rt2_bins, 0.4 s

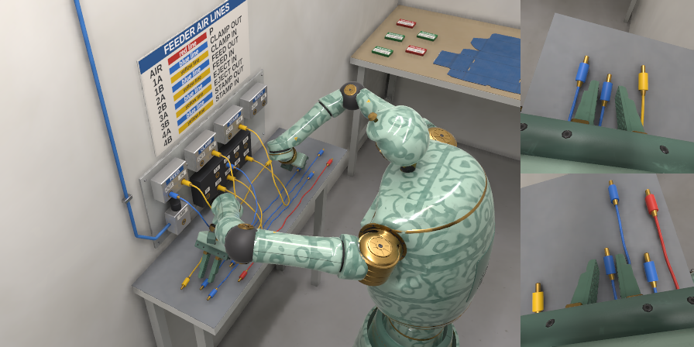R 556 -257 33, -1 -64 -76, -100 1 1, 24. L 557 327 33, 0 64 -77, 100 1 0, 24. Base. Camera -121 1106 1311, 40 -64 -66, -86 -51 -3

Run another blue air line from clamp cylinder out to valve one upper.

0 128 128 116 128 128 128 200 128 128 116 128 128 128 200 128 128 128
